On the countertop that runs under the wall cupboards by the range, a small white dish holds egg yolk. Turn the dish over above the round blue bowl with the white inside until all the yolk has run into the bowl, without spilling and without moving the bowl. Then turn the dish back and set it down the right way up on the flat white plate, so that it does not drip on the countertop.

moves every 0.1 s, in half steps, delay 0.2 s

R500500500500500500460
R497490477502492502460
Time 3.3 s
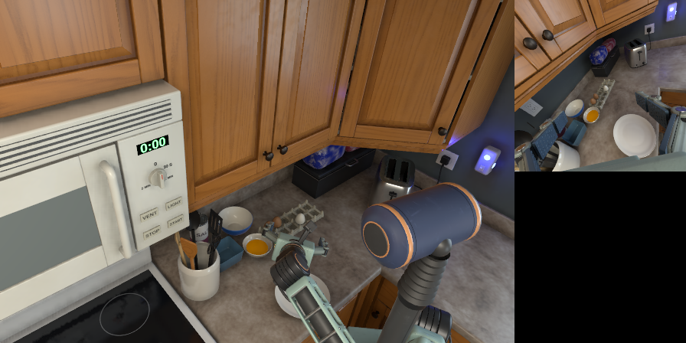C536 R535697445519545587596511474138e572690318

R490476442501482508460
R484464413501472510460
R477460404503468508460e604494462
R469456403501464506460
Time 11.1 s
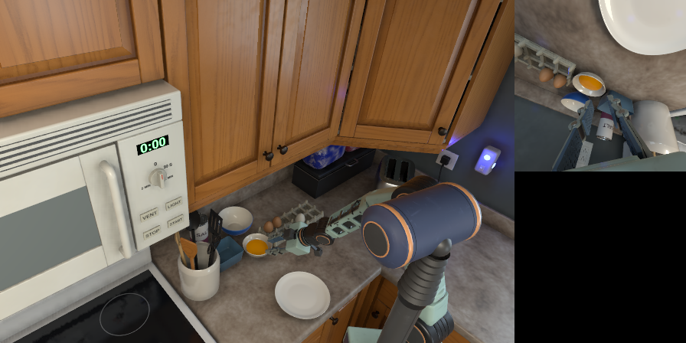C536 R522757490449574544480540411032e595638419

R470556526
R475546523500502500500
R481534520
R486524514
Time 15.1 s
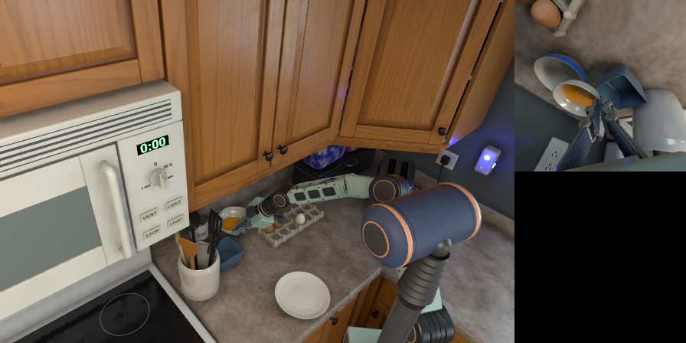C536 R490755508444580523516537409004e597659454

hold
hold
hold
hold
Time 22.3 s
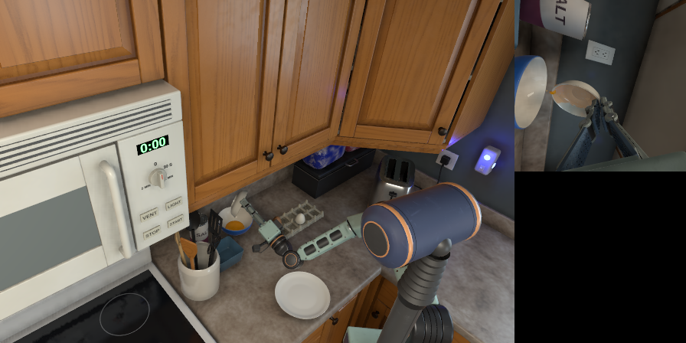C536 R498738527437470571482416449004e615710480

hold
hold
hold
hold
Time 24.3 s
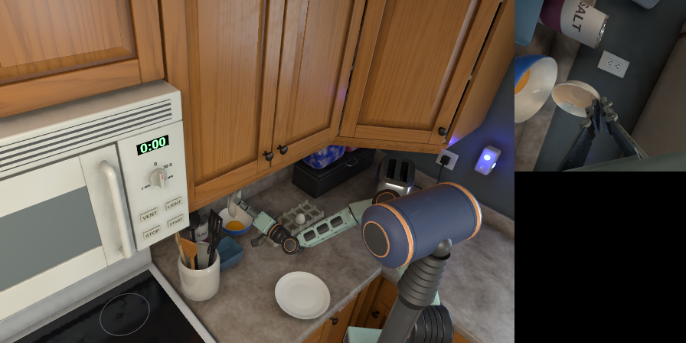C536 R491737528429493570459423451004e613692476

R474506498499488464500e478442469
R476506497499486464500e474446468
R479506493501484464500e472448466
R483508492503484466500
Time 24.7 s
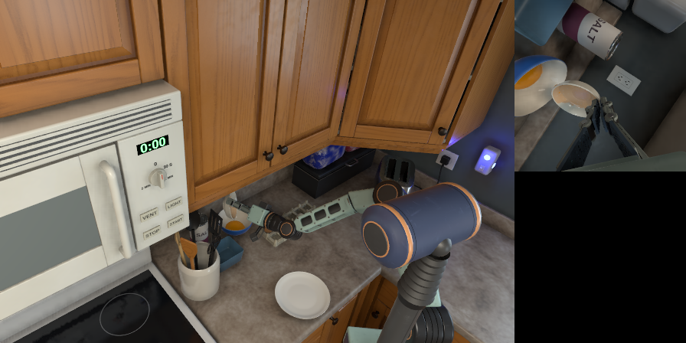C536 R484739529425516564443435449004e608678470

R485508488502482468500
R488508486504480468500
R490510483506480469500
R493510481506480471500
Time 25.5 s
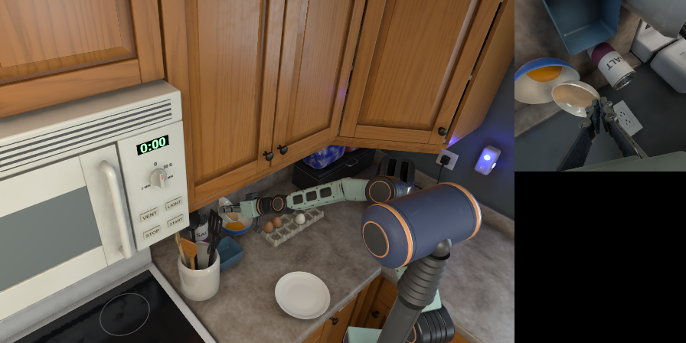C536 R478743523426551543437469428004e596663457

R519500480507470477500
R525500477509470477500
R530500472511472479500
R535500464513472480500
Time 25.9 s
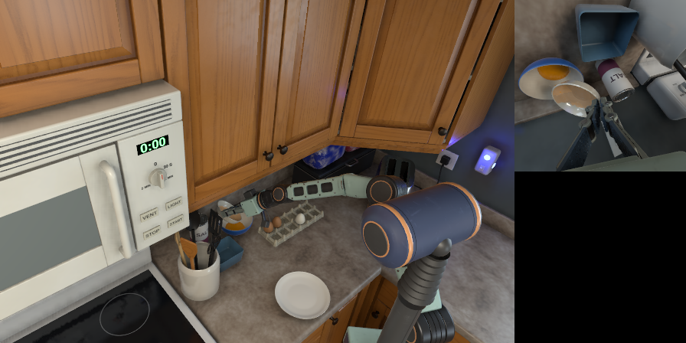C536 R480744519429563531450484415004e597661456

R542500459513470480500
R544502456513470480500
R551502454515472480500
R553502449517470482500
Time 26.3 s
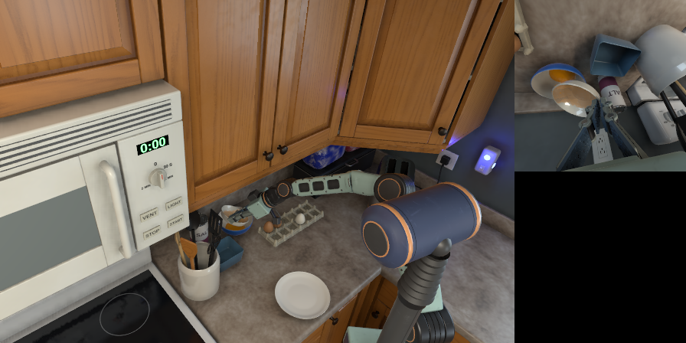C536 R488744511434572522468500405004e601658454

R558504445517470482500
R562506448517472482500
R562504444518472484500
R564504442518470486500
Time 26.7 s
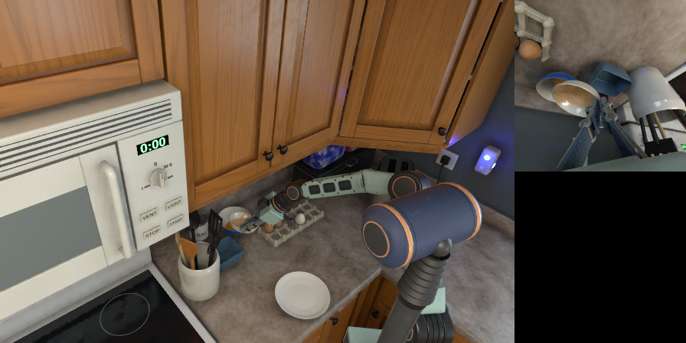C536 R500745500441579518490515402004e608651448

R568508443520470487500
R573510441520470489500
R577506436513468494500
R586506435506466497500
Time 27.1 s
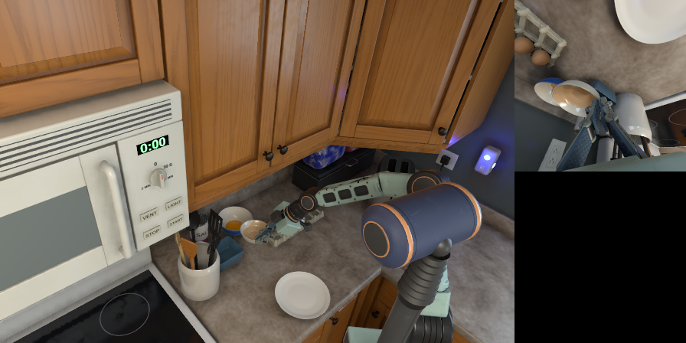C536 R514747488447583518514529405004e616644439

R587506437502464500500
R586508435498464500500
R585512437498462502500
R585518439500460502500
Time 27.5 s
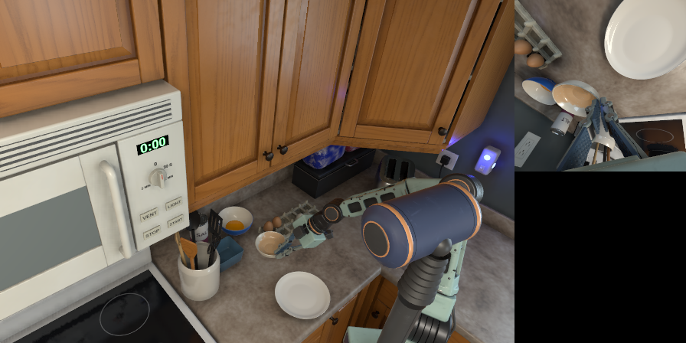C536 R532750474447584511538536415004e634642433

R580522446500462502500
R573526451498462500500
R562532462498462500500
R554540471498464500500e548550521
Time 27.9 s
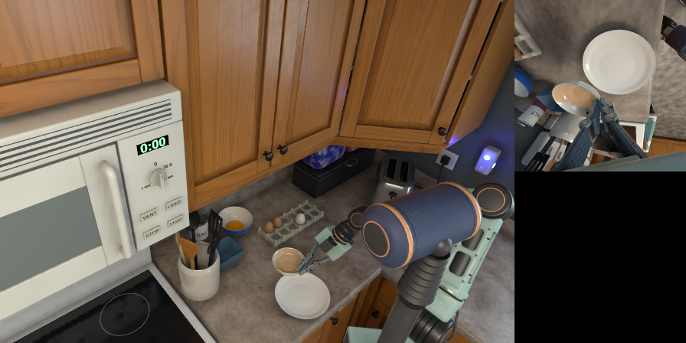C536 R551754460446584495561536429004e657650432

R544550476500476500500
R529554480500488500500
R514548486
R505540497
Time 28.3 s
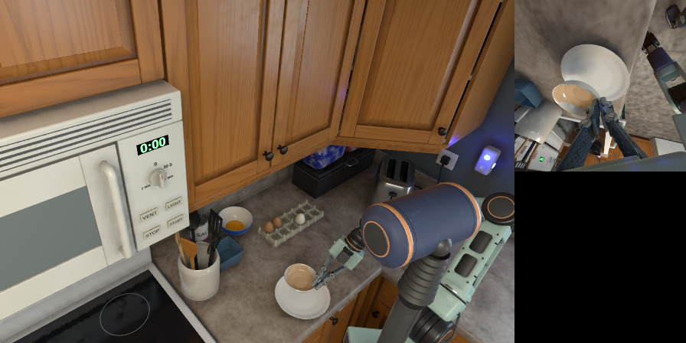C536 R563763453449584482577535446004e669661436

R500522500
R500506500
hold
hold
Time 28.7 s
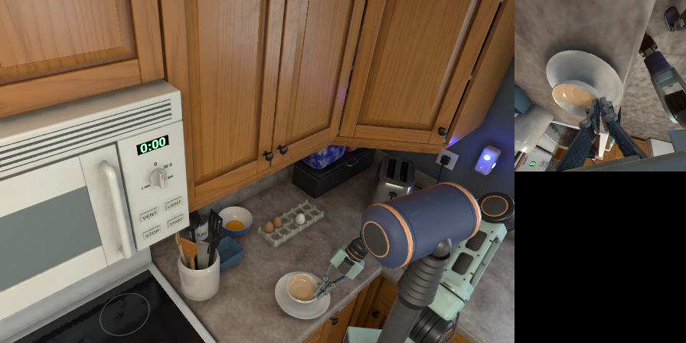C536 R565772452449584480578535447004e669664440

hold
hold
hold
R500502500
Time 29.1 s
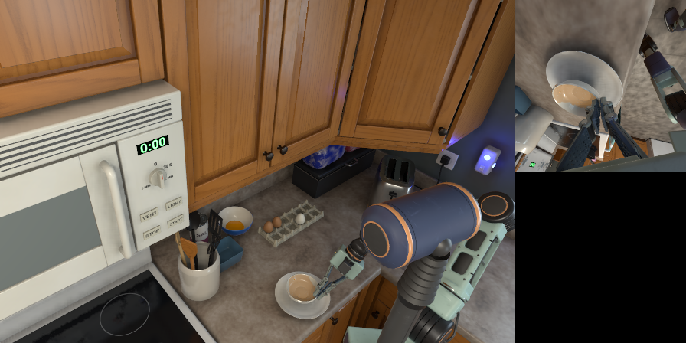C536 R565772452450584481578534447004e668663440

R500506500
R500510500
R500510500
R500508500
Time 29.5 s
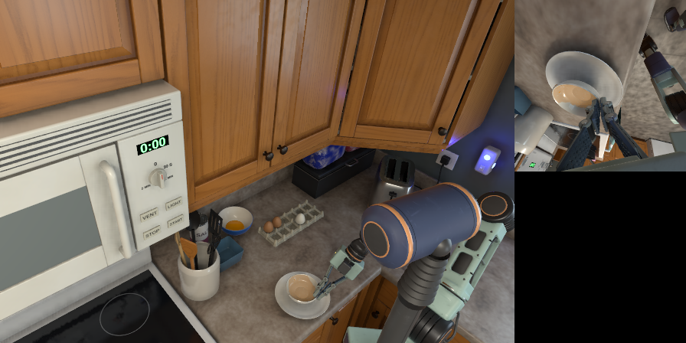C536 R565772452449584481578534447004e668664440

R500508500
R500510500
R500510500
R500510500
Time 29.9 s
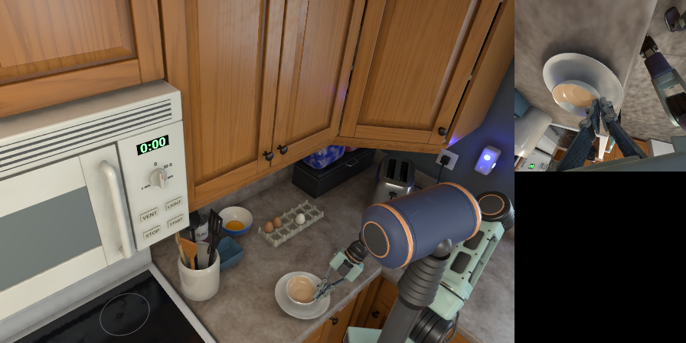C536 R565775452449584480578534447004e668665442

R500508498
R500500500
hold
hold
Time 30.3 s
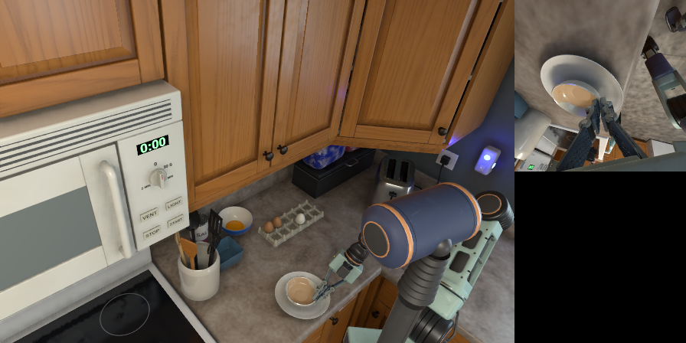C536 R565776452449584481577535447004e667665443

hold
hold
hold
hold
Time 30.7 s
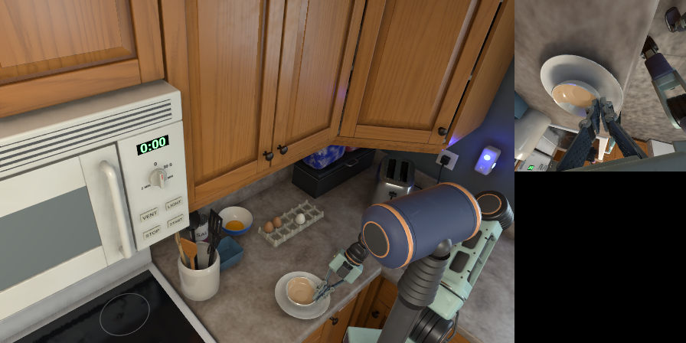C536 R565776452449584481578535447004e667665443

hold
hold
hold
R500500500500500500520
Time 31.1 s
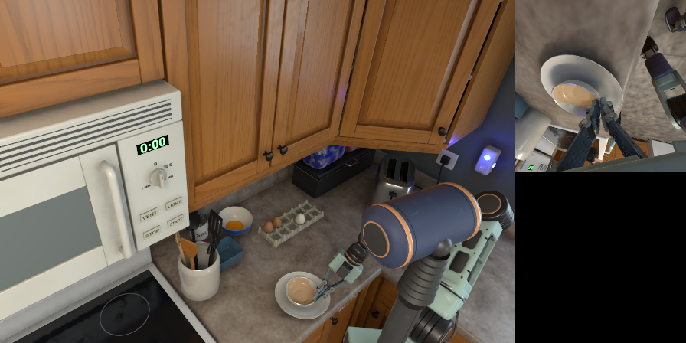C536 R565776452449584481578535447004e667665443

hold
hold
hold
R502498498
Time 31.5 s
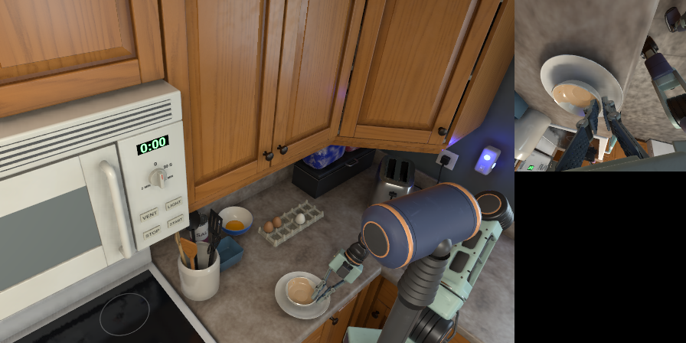C536 R565776452449584481578535447017e667665443

R507480495
R511454491
R515430490
R515418490500500500529
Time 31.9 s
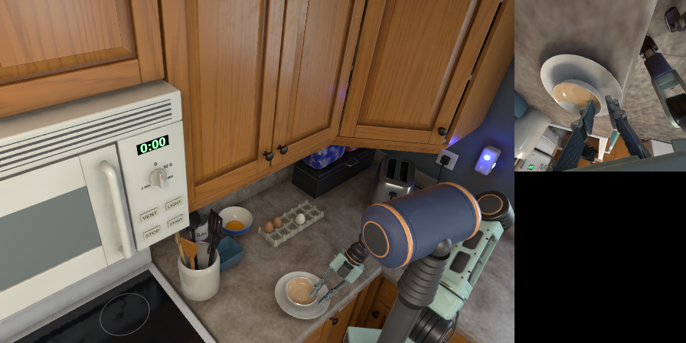C536 R565775451449584481578534447026e668665441

R513416492
R509428495
R504454499
R500484500
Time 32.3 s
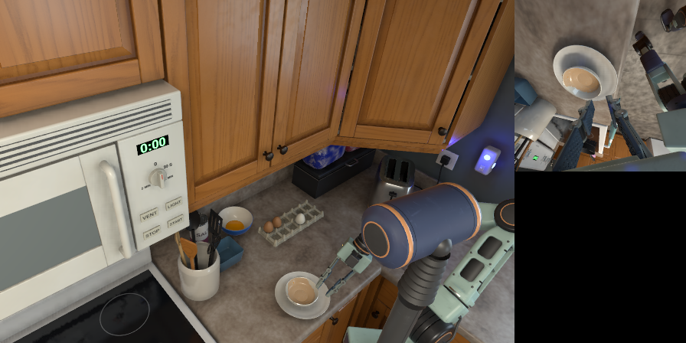C536 R568758449450585481578534447035e674659427

hold
R500500500
hold
hold
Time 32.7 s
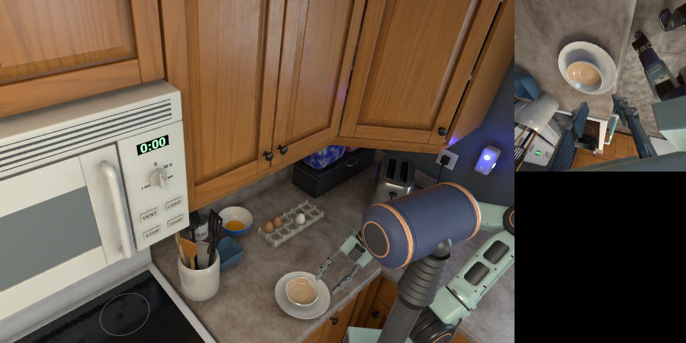C536 R569752449450584481578534447055e676659424

hold
hold
hold
hold
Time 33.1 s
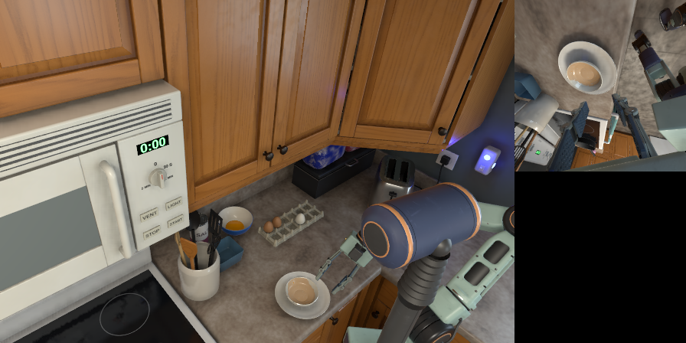C536 R569752449450584481578534447055e676659424

hold
hold
hold
hold
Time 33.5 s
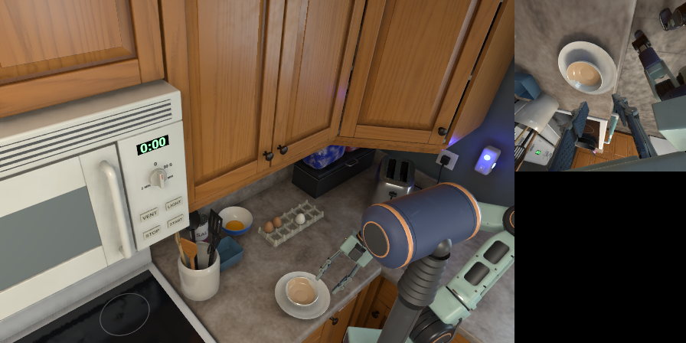C536 R569752449450584481578534447055e676659424

hold
hold
hold
hold
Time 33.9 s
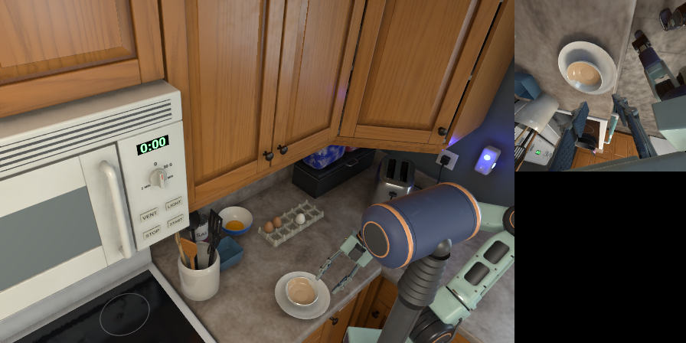C536 R569752449450584481578534447055e676659424

done
